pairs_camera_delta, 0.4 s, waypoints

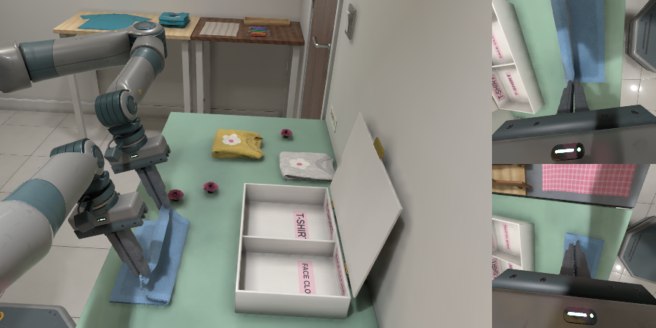R -211 209 850, 29 82 50, -96 22 19, 3. L -201 94 1031, 29 82 50, -96 22 19, 4. Base. Camera 723, 4 -84 -54

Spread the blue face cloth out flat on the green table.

R: position x=-36 y=+28 z=+20 rotation rx=-0.4 ry=+5.0 rz=-7.9 grip=-3 | L: position x=-36 y=+28 z=+20 rotation rx=+0.1 ry=+4.9 rz=-7.8 grip=-4 | base forward=+0 left=+0 turn_left=+0.0
